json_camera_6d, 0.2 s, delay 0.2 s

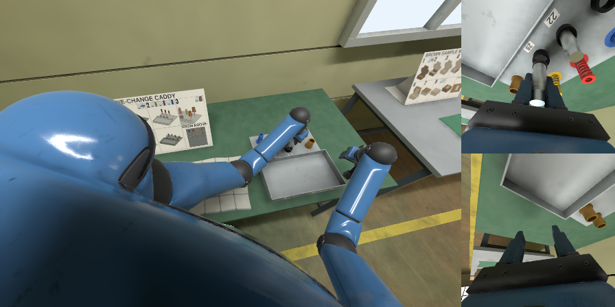R 520 26 722, 28 11 96, -83 -47 29, 56. L 317 -69 832, 25 32 91, -66 -63 40, 28. Base. Camera 760, 0 -54 -84
{"right": {"position": [0.520, 0.026, 0.722], "rotation": [-0.480, 0.876, 0.043, -0.832, -0.470, 0.293], "gripper": 0.056}, "left": {"position": [0.317, -0.069, 0.832], "rotation": [-0.706, 0.706, -0.053, -0.663, -0.633, 0.400], "gripper": 0.028}, "base": [0.000, 0.000, 0.000]}

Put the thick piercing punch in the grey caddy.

{"right": {"position": [0.520, 0.026, 0.722], "rotation": [-0.480, 0.876, 0.043, -0.832, -0.470, 0.293], "gripper": 0.056}, "left": {"position": [0.316, -0.065, 0.837], "rotation": [-0.706, 0.706, -0.052, -0.663, -0.633, 0.401], "gripper": 0.000}, "base": [0.000, 0.000, 0.000]}
